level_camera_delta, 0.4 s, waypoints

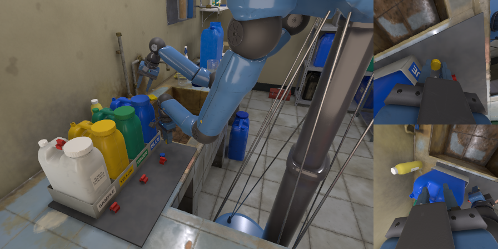R -228 401 1001, -42 90 9, 91 41 6, 37. L -107 648 881, -1 100 2, 56 2 -83, 26. Base. Camera 1039, -1 53 85, 100 1 0

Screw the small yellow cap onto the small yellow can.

R501500499 L477370471525451503474 B500500500
